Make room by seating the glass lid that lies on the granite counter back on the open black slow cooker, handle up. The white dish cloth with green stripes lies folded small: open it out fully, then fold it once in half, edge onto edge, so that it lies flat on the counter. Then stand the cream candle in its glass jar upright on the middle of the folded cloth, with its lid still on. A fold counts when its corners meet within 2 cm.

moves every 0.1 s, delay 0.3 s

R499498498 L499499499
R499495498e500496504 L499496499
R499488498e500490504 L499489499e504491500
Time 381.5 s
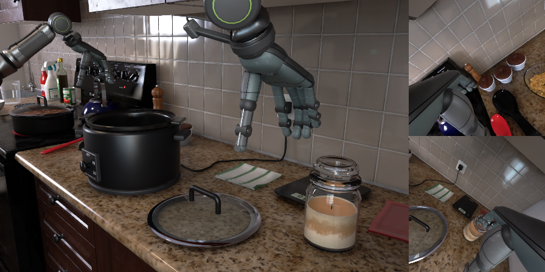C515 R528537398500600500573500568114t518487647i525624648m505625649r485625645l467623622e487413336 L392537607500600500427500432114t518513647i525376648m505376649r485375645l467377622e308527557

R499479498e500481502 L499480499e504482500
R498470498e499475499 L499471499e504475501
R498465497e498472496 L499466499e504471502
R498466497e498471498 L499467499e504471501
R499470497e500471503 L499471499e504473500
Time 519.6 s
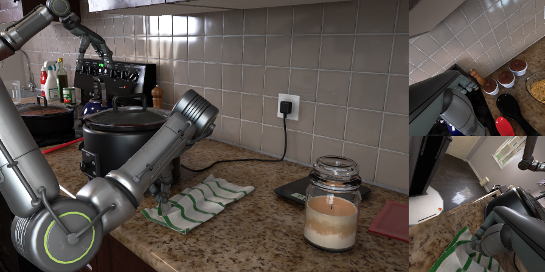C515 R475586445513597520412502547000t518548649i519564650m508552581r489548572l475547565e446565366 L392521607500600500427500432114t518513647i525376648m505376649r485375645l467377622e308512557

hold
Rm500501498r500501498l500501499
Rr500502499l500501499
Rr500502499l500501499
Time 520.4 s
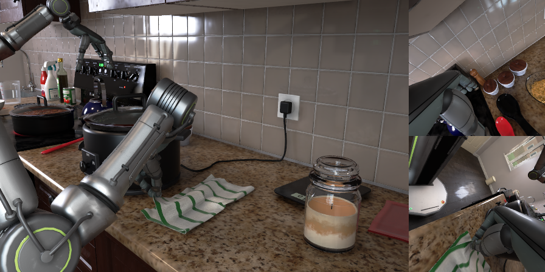C515 R472581439524592529410510542000t518548649i519564650m508554575r488551567l474549561e441567359 L392521607500600500427500432114t518513647i525376648m505376649r485375645l467377622e308512557

R482511502503497489500
R477515503503496486500
R478517502502496486500
R483518502501497488500
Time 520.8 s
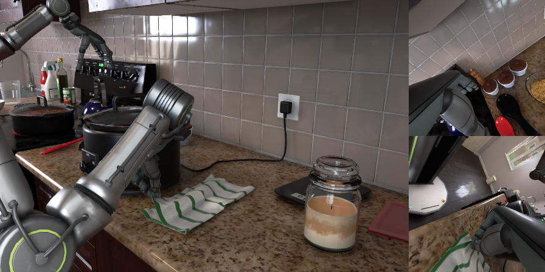C515 R471581439527591530410512542000t518548649i519564650m508554575r488551567l474549560e438568359 L392521607500600500427500432114t518513647i525376648m505376649r485375645l467377622e308512557

R490513500501498492500
R495508500
hold
hold
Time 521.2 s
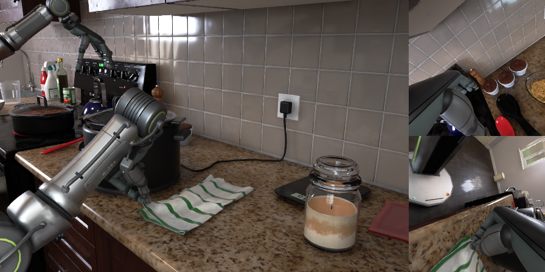C515 R464586441538586534411524538000t518548649i519564650m508554575r488551567l474549560e419571364 L392521607500600500427500432114t518513647i525376648m505376649r485375645l467377622e308512557

hold
hold
hold
hold
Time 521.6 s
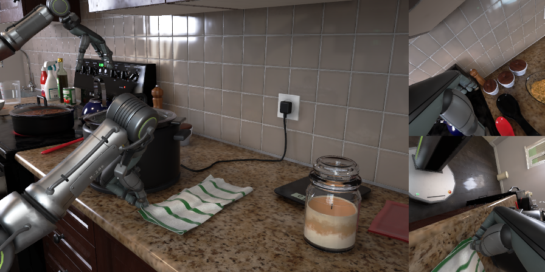C515 R464588441541584535412527538000t518548649i519564650m508554575r488551567l474549560e414571365 L392521607500600500427500432114t518513647i525376648m505376649r485375645l467377622e308512557

hold
hold
R499502499t502516494i503483494m500500501l500500501
R498503499t501504498i501495498m500499505r500498503l501499504
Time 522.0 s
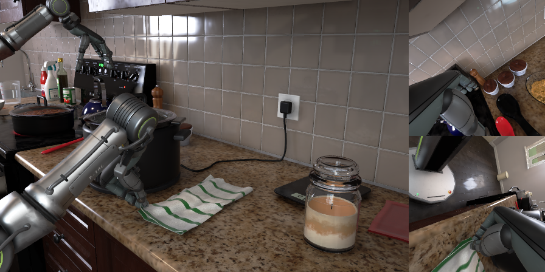C515 R463588441541584535412527538000t518548649i519564650m508554575r488551567l474549560e414572365 L392521607500600500427500432114t518513647i525376648m505376649r485375645l467377622e308512557

R497503499t500488499i499512500m500500508r500498504l501497508
R498499500t500480499i499517499m500499511r500499507l501498505
R501489501500501500500t500479499i498519499m500499509r500499505
R505479504499504501500t500488500l500500502
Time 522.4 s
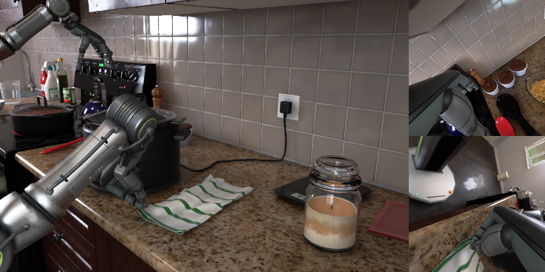C515 R463589441541584535412527538000t518547649i519563650m508553576r488551568l474549562e413572365 L392521607500600500427500432114t518513647i525376648m505376649r485375645l467377622e308512557

R512474509498510503500t500497500r500500502
R518474516498516504500r500500502l500500502
R523479520498521506500r500500502l501500502
R525485523498523506500r500500502
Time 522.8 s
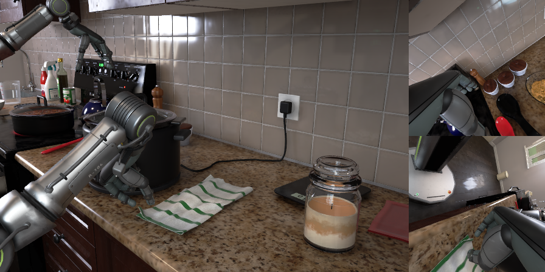C515 R463587442541584534412527539022t518527648i518582649m508552588r488548574l474547567e414571367 L392521607500600500427500432114t518513647i525376648m505376649r485375645l467377622e308512557

R526491523498524507500r500500502l501500502
R527495523498524507500r500499502
R527497523498524507500
R527498523499523507500
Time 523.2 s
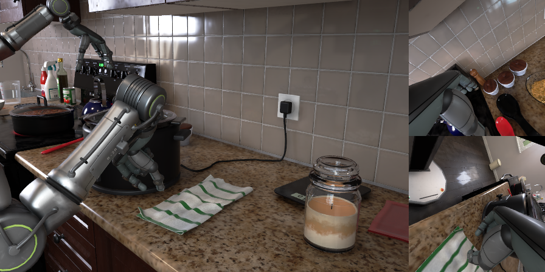C515 R470580448542588523420524555023t518528648i518583649m508552588r488549577l475547570e424570374 L392521607500600500427500432114t518513647i525376648m505376649r485375645l467377622e308512557

R527499523500523508500
R527499523500523508500
R527499523501523508500
R527499523501523508500
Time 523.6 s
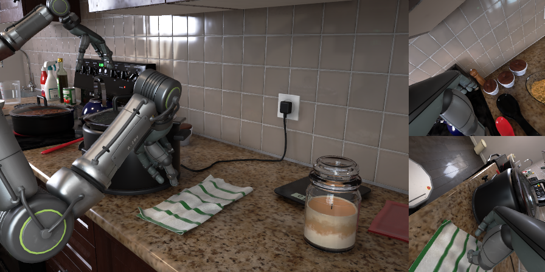C515 R478579455539592510436520574023t518528648i518583649m508552588r488548579l475547571e432568381 L392521607500600500427500432114t518513647i525376648m505376649r485375645l467377622e308512557

R527499523502523508500
R527499523502523508500
R526499523503523508500
R526499523503523508500
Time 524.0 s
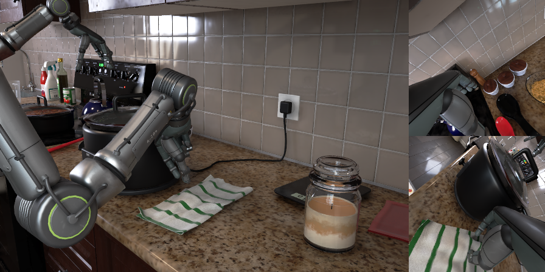C515 R487579462531595500455515588023t518528648i518583649m508552588r488548579l475547571e440565386 L392521607500600500427500432114t518513647i525376648m505376649r485375645l467377622e308512557

R526499524504523508500
R525499525505523507500
R525499525505524507500
R524499526505524507500
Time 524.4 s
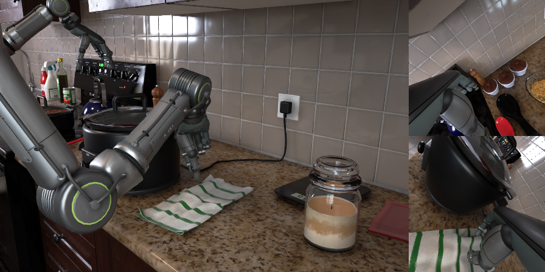C515 R495579470521598495478510597023t518528648i518583649m508552588r488548579l475547571e447561390 L392521607500600500427500432114t518513647i525376648m505376649r485375645l467377622e308512557

R524500526505524506500
R524501526506523505500
R523502526506523505500
R522504525506522504500
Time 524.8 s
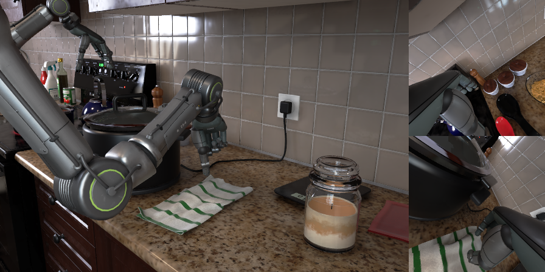C515 R503579479511599495504505600023t518528648i518583649m508552588r488548579l475547571e453558394 L392521607500600500427500432114t518513647i525376648m505376649r485375645l467377622e308512557

R518507521506519504500
R514509516505515502500
R508508508
hold
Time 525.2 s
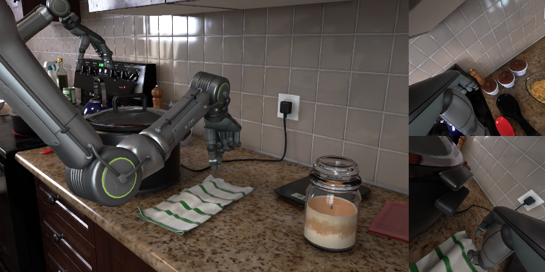C515 R510580488503600498529501596023t518528648i518583649m508552588r488548579l475547571e456554400 L392521607500600500427500432114t518513647i525376648m505376649r485375645l467377622e308512557

hold
hold
hold
R499505498498498500500
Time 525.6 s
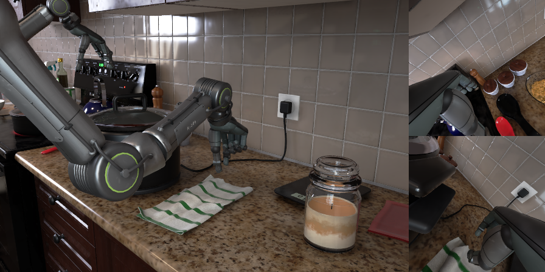C515 R514583493501600502542498591023t518528648i518583649m508552588r488548579l475547571e456554402 L392521607500600500427500432114t518513647i525376648m505376649r485375645l467377622e308512557

R499511497496496500500
R498518496494493499500
R498521495493492498500
R498520495495493498500
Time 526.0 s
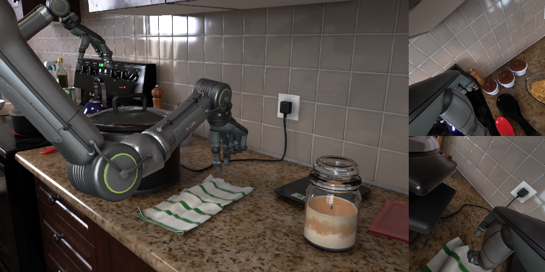C515 R514583492501600502541498591023t518528648i518583649m508552588r488548579l475547571e456554402 L392521607500600500427500432114t518513647i525376648m505376649r485375645l467377622e308512557

R499517497497496499500
R499511498
R499505498
hold
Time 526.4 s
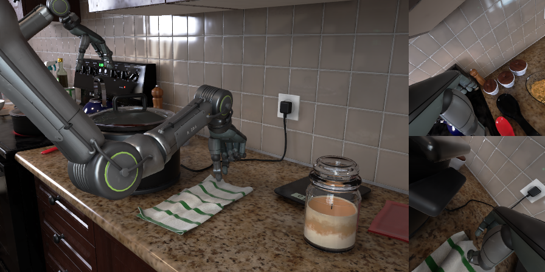C515 R513590491503600495534504594023t518528648i518583649m508552588r488548579l475547571e455553403 L392521607500600500427500432114t518513647i525376648m505376649r485375645l467377622e308512557

hold
hold
Rt500503500i500498500
Rt500505500i500497500
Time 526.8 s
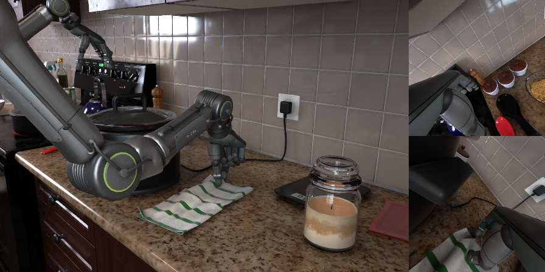C515 R513593491503600494533505594023t518528648i518583649m508552588r488548579l475547571e455554403 L392521607500600500427500432114t518513647i525376648m505376649r485375645l467377622e308512557

Ri500497500
Rt500504500i500497500
Rt500504500i500497500
Ri500497500
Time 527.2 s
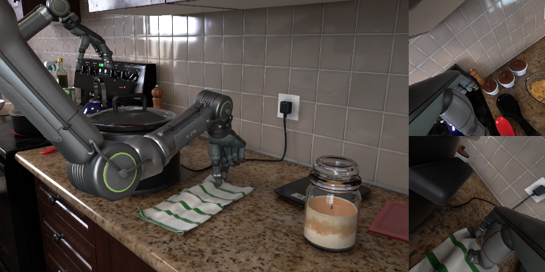C515 R513593491503600494533505594019t518530648i518582649m508552588r488548579l475547571e455554403 L392521607500600500427500432114t518513647i525376648m505376649r485375645l467377622e308512557

Rt500504500i500496500
Rt500503500
Rt500504500i500496500
Rt500504500i500496500
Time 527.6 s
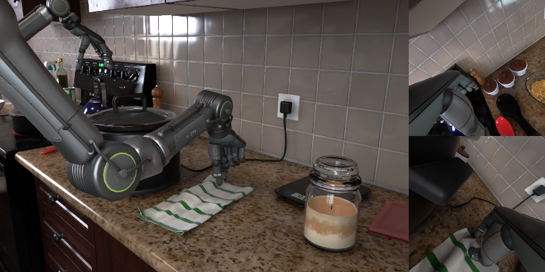C515 R513593491503600494533505594013t518535648i518579649m508552588r488548579l475547571e455554403 L392521607500600500427500432114t518513647i525376648m505376649r485375645l467377622e308512557

Ri500496500
Rt500504500i501496500
Rt500504500i501496500
Ri500496500
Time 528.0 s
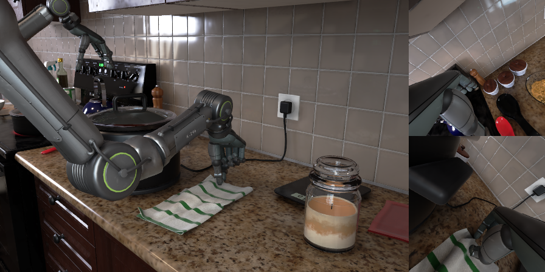C515 R513593491503600494533505594006t518539648i518574649m508552588r488548579l475547571e455554403 L392521607500600500427500432114t518513647i525376648m505376649r485375645l467377622e308512557

Rt500504500i500496500
Rt499504500i500496500
Rt499504500i500496500
Rt500504500i501496500
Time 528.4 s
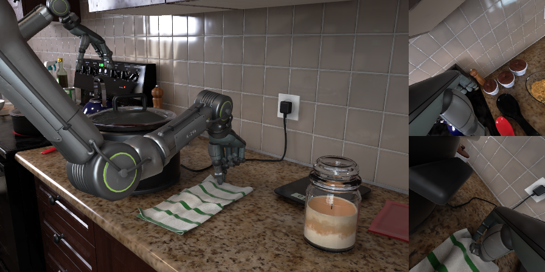C515 R513593491503600494533505594000t518544648i519570649m508552588r488548579l475547571e455554403 L392521607500600500427500432114t518513647i525376648m505376649r485375645l467377622e308512557

Rt500504500i500495500
Rt500505500i501495500
Rt500506500i501494499
hold
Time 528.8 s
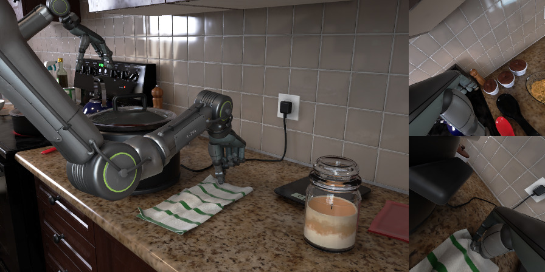C515 R513593491503600494533505594000t518548648i519565649m508552588r488548579l475547571e455554403 L392521607500600500427500432114t518513647i525376648m505376649r485375645l467377622e308512557

Rt501508497i501491497m500500499r500500499l500500499
Rt501513495i502486495m500500496r500500496l500500497
Rt502517494i503483494
Rm500500496r500500496l501501497
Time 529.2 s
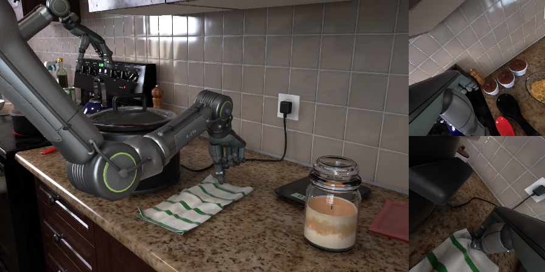C515 R513593491503600494533505594000t517550649i520564650m508552588r488548579l475547571e455554403 L392521607500600500427500432114t518513647i525376648m505376649r485375645l467377622e308512557

Rt502516494m500500496r500500497l501501497
Rm500500496r500500497l501501497
Rm500500496r500500497l500500497
Rm500500496r500501497l500500497
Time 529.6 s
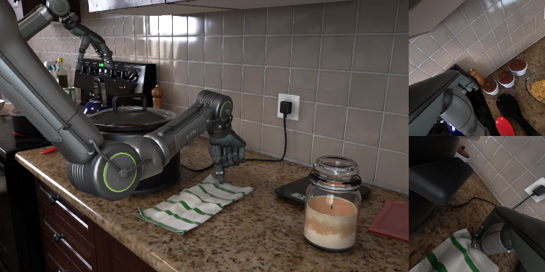C515 R513593491503600494533505594000t517551649i520562650m508552584r489548575l475547568e455554403 L392521607500600500427500432114t518513647i525376648m505376649r485375645l467377622e308512557

Rm500500496r500501497
R500498498501500501500m500500497r499501497l500501497
R500497498502500501500m500501498
R500497498502500501500m500501498r499501498
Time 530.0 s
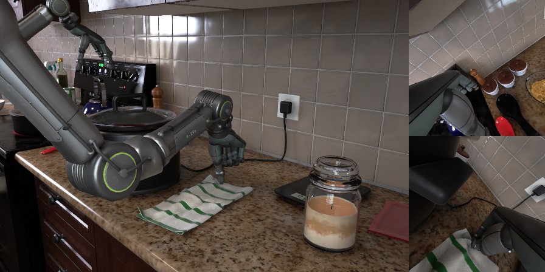C515 R513593491503600494533505594000t517550649i520562650m508552579r489548571l475548564e455554403 L392521607500600500427500432114t518513647i525376648m505376649r485375645l467377622e308512557

R500498498502500501500m500501499r500502499l500501499
R500498498502500501500r500502499
Rr500502499
hold
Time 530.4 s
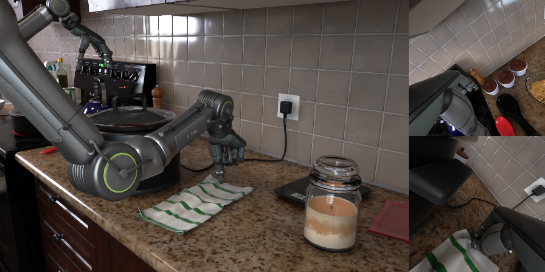C515 R513592491502600495533504594000t517550649i520562650m508553575r488549568l474549561e455554402 L392521607500600500427500432114t518513647i525376648m505376649r485375645l467377622e308512557

hold
hold
hold
hold
